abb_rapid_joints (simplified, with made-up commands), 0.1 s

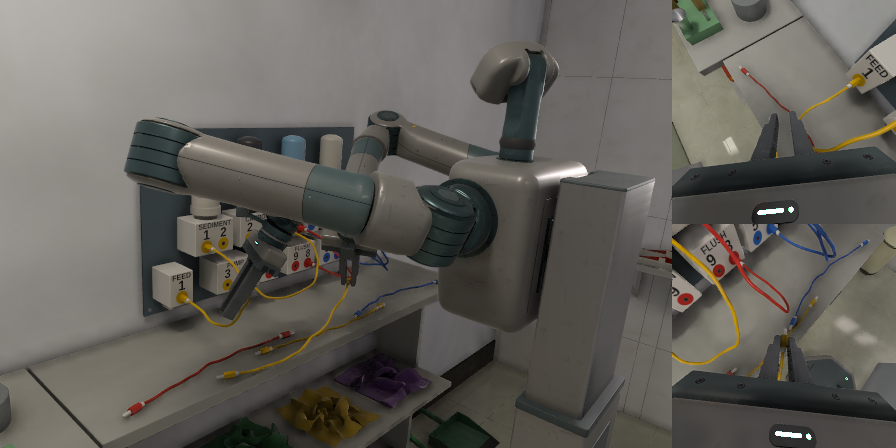R joints 105 -4 -108 120 -89 97 -1, 434 0 136, 30 -40 -87, -84 -54 -4, 13. L joints 110 48 -121 140 -109 95 -24, 476 338 137, 26 43 -87, 90 -43 6, 21. Torso joints 726. Camera -341 969 590, 63 -74 -25, -75 -66 6
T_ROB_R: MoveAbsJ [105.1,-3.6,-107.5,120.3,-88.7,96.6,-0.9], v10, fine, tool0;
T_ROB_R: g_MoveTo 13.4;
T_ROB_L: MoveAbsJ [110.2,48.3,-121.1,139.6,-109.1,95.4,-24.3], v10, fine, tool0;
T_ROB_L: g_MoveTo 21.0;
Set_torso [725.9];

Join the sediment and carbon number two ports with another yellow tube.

T_ROB_R: g_MoveTo 0.0;
T_ROB_L: MoveAbsJ [107.4,48.5,-122.5,141.1,-110.6,96.4,-20.8], v150, fine, tool0;
